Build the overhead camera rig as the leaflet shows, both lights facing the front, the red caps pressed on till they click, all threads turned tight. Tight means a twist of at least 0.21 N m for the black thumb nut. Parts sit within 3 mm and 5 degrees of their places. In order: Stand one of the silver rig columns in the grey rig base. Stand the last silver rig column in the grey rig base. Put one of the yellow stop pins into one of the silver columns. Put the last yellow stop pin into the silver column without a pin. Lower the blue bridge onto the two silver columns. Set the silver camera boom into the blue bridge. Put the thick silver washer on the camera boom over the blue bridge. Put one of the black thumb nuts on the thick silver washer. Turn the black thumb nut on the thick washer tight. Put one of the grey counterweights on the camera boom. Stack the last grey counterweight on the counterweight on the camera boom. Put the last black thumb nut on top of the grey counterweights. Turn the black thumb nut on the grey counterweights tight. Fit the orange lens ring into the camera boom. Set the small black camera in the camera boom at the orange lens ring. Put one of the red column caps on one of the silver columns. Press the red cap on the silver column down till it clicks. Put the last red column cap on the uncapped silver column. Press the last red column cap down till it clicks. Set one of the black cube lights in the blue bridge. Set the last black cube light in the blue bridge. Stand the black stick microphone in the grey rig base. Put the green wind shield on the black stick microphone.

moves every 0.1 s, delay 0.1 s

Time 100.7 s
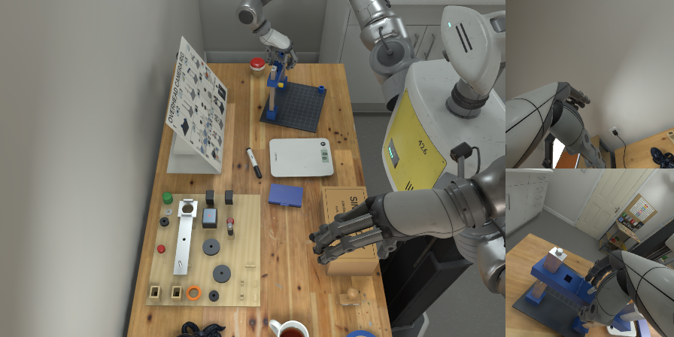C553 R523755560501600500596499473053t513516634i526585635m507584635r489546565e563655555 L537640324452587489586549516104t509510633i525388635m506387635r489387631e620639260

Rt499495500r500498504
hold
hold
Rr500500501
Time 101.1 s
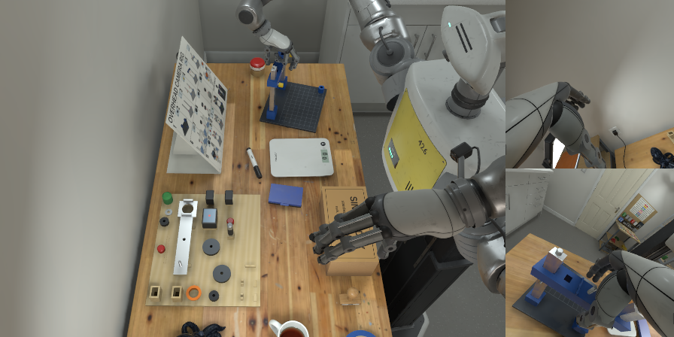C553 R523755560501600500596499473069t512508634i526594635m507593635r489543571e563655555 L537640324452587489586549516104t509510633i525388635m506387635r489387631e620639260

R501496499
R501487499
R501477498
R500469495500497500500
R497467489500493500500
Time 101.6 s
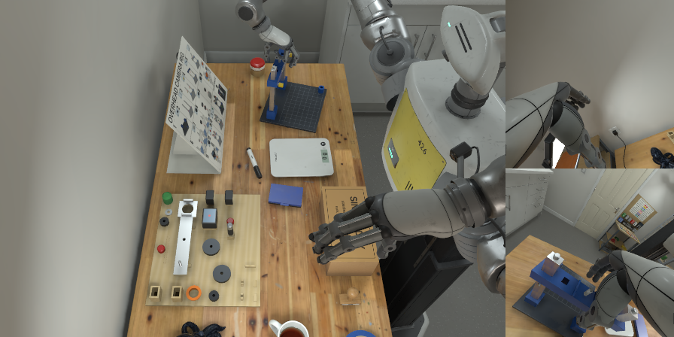C553 R523750560501600500596499473069t512508634i526594635m507593635r489544571e565653555 L537640324452587489586549516104t509510633i525388635m506387635r489387631e620639260

R491471479500487500500
R485477470500481500500
R482482465500477500500
R481484464500476500500
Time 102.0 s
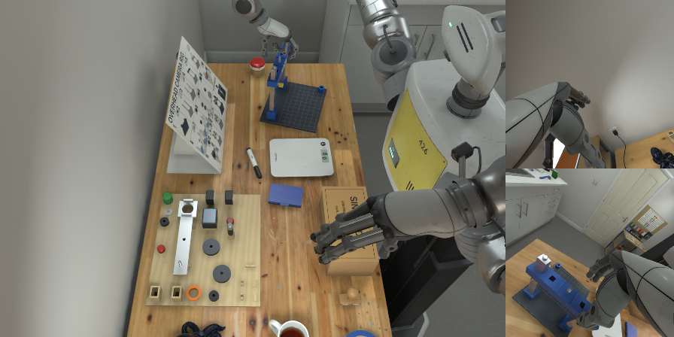C553 R519738552500600500600500491069t512508634i526594635m507593635r489544571e566650555 L537640324452587488586549516104t509510633i525388635m506387635r489387631e620639260

R481487463500477500500
R482489462500477499500
R482492462500477499500
R482494462500477500500
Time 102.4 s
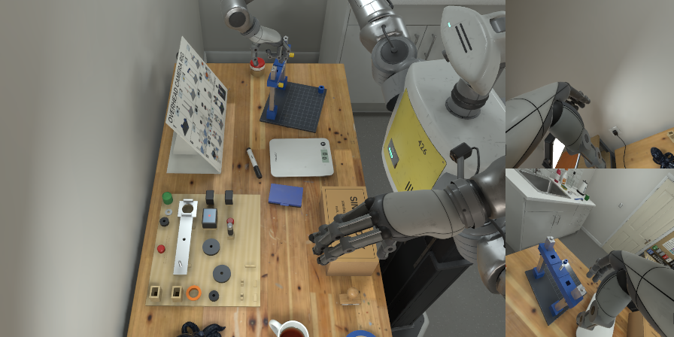C553 R510732536500600500596500526069t512508634i526594635m507593635r489544571e558651553 L537640324452587488586549516104t509510633i525388635m506387635r489387631e620639260

R481497462500477500500e469503488
R481500462500477500500e467503486
R481502462500477500500e466505484
R481503462500478501500e467505483
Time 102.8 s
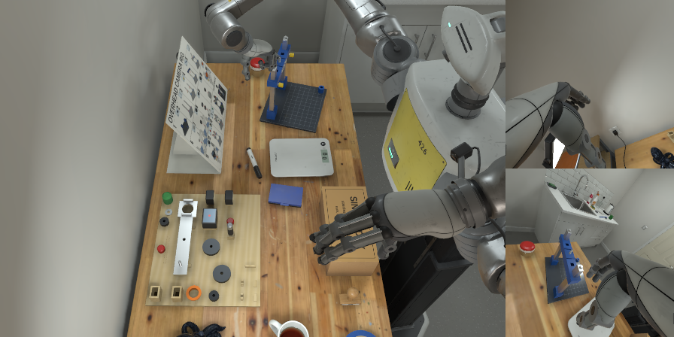C553 R502731520501600500582499557069t512508634i526594635m507593635r489544571e545653548 L537640324452587488586549516104t509510633i525388635m506387635r489387631e620639260

R482505462499477501500 Le501500500
R482507463499477500500
R482509463500477500500
R482510463500477501500
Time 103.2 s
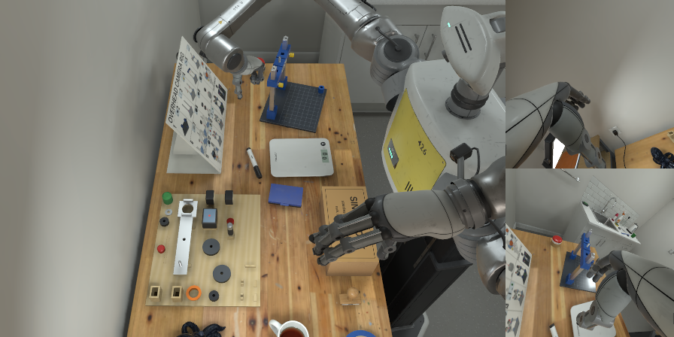C553 R493734504501600500558500582069t512508634i526594635m507593635r489544571e532655540 L537640323452587488586549516104t509510633i525388635m506387635r489387631e620639260

R482511464499477501500e471499474
R482512465499477500500e472497472
R483513465500477500500e473502472 Le497501499
R483514465500477501500e475507473
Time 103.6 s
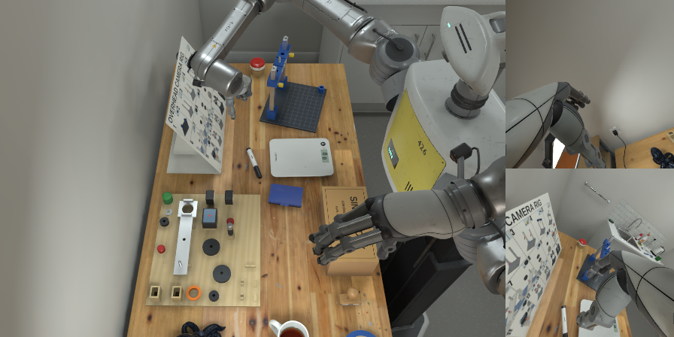C553 R485739489501600500527500596069t512508634i526594635m507593635r489544571e519656529 L537640324452587489586549516104t509510633i525388635m506387635r489387631e621638261

R483516465499477501500e477508473
R483517466499477501500
R483517467499477501500
R483518468499477501500
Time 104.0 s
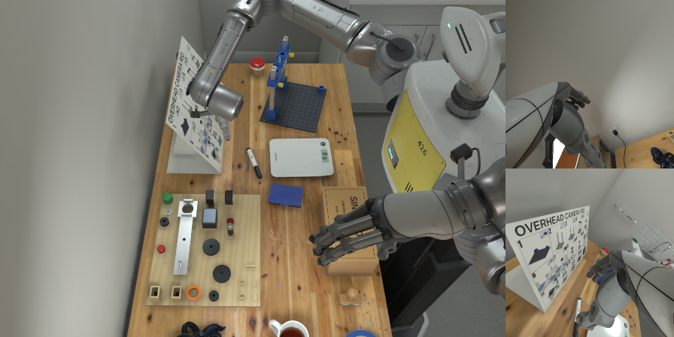C553 R477746473501600500493500600069t512508634i526594635m507593635r489544571e509659518 L537640323452587489586549516104t509510633i525388635m506387635r489387631e621639261

R484519468499477501500
R484519468500477501500
R483520468500477501500
R483520468499477501500
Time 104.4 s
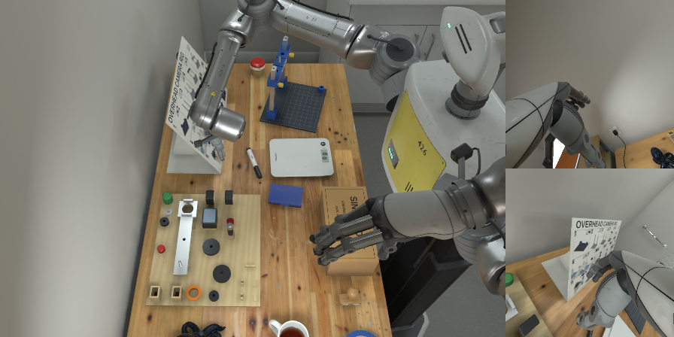C553 R470754459501600500459500591069t512508634i526594635m507593635r489544571e502663507 L537640323452587489586549516104t509510633i525388635m506387635r489387631e621639261

R484521469499477500500
R484521470499477501500
R484522470499477501500
R484522470499477501500
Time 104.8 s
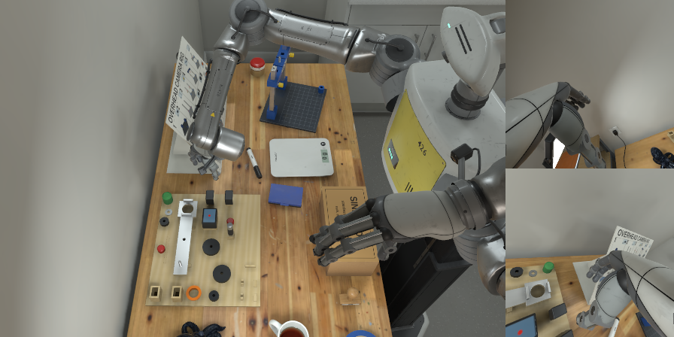C553 R462763445501600500431500572069t512508634i526594635m507593635r489544571e498668498 L537640323452587489586549516104t509510633i525388635m506387635r489387631e621639261

R484522470499477501500
R484522470498477501500
R484523471498477500500
R484524471499477500500
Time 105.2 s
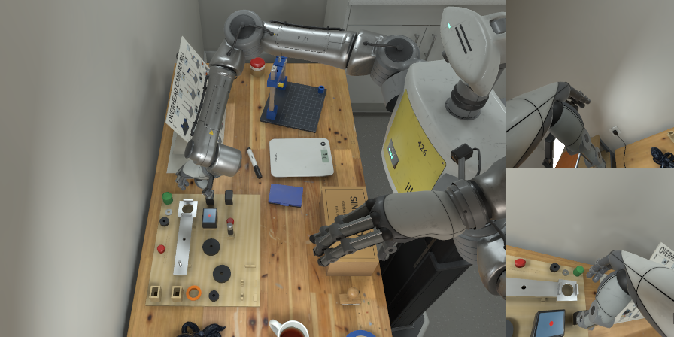C553 R455773431501600500411501545069t512508634i526594635m507593635r489544571e495674490 L537640323452587489586549516104t509510633i525388635m506387635r489387631e621639261

R484523471499477501500
R485522473499478501500
R487518479498482501500
R491512485498488501500
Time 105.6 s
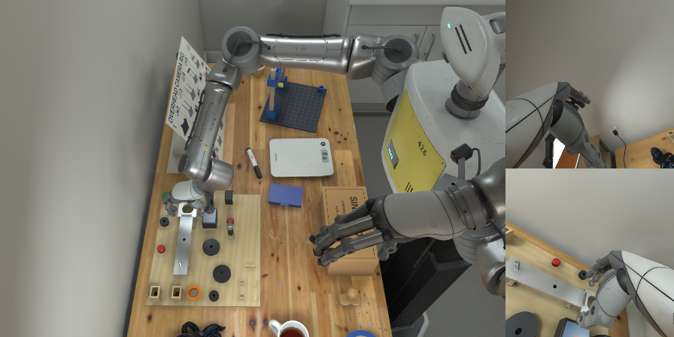C553 R448783418502600501401501512069t512508634i526594635m507593635r489544571e493681482 L537640323452587489586549516104t509510633i525388635m506387635r489387631e621639261

R496506494499494501500
hold
hold
hold
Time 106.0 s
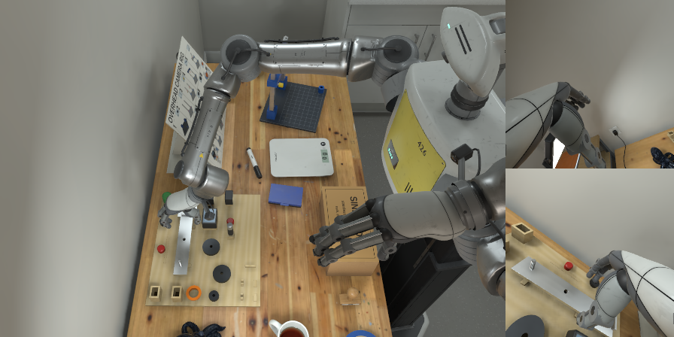C553 R445787414501600500400501500069t512508634i526594635m507593635r489544571e493683480 L537640323452587489586549516104t509510633i525388635m506387635r489387631e621639261

hold
hold
R500500502
R500500503
hold
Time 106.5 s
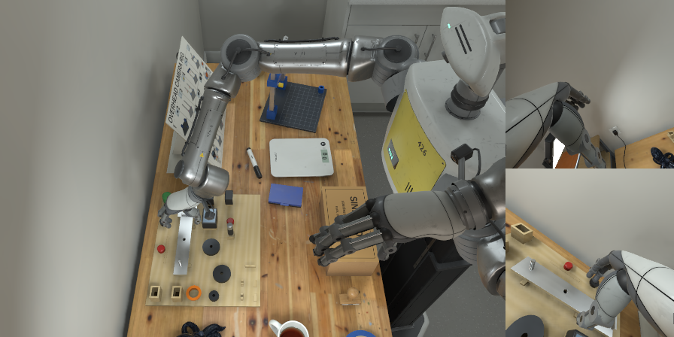C553 R445787414501600500400501501069t512508634i526594635m507593635r489544571e493683480 L537640323452587489586549516104t509510633i525388635m506387635r489387631e621639261

hold
hold
R502506502t500502500i500498500m500499500
R502513502500500501500t501505500i500494500m500495500
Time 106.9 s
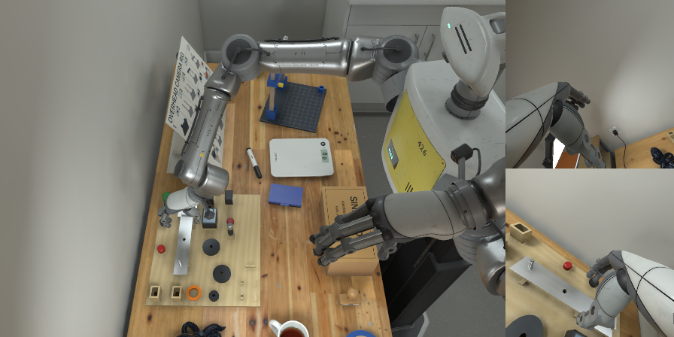C553 R445787414501600500400501501069t512508634i526594635m507593635r489544571e493683480 L537640323452587489586549516104t509510633i525388635m506387635r489387631e621639261

R502516501t501505500
R501515501499500502500t501505500i500494500m500495500
R501513501t501504500i500495500m500495500
R502511501t501504500i500495500m500495500
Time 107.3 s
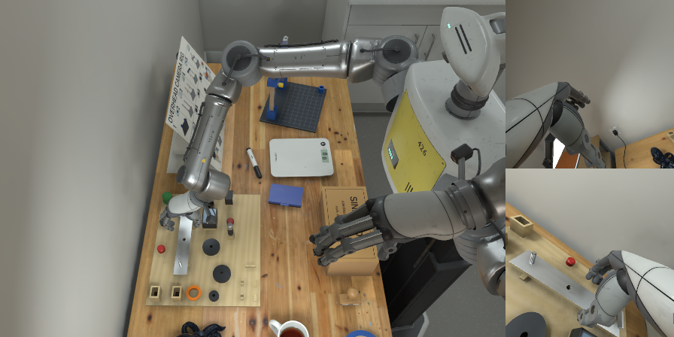C553 R445793414499600500400499501059t512513634i526588635m507589635r489544571e494688479 L537640323452587489586549516104t509510633i525388635m506387635r489387631e621639261

R502509501t501504500i500495500m500495500
R501507502t501504500i500495500m500495500
R500503501t501504500i500495500m500495500
R501501501t501504500i500496500m500495500
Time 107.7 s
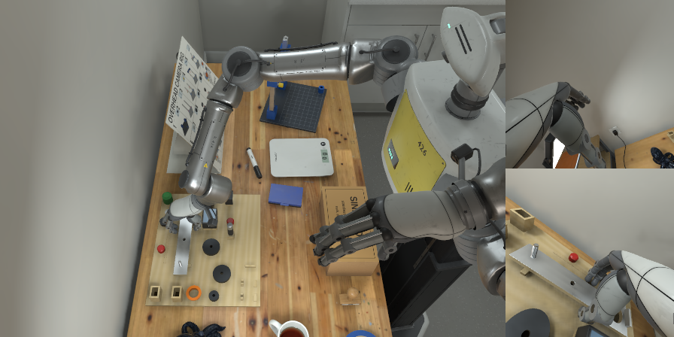C553 R446798414499600499400499501048t513518634i526581635m507582635r489544571e494691478 L537640323452587489586549516104t509510633i525388635m506387635r489387631e621639261

Ri500496500m500495500
Rt501504500i500496500m500495500
Ri500496500m500495500
Rt501504500i500501500m500501500
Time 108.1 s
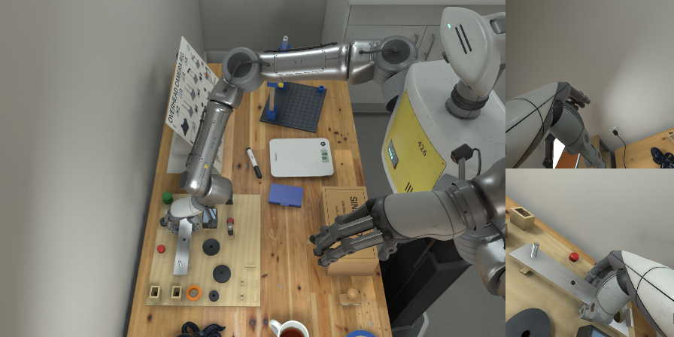C553 R446798414499600499400499501040t514521634i526577635m507577635r489544571e494692478 L537640323452587489586549516104t509510633i525388635m506387635r489387631e621639261

Rt500505499i500498499m500498499
Rt501517497i499492498m499492497r500500497
Rt502527493i498486497m499486495
Rt503530491i498485496m499485494r500500497
R500497501t502527493i499487497m500487496r500500497
R501490501t501521495i499490498m500490497r500500497
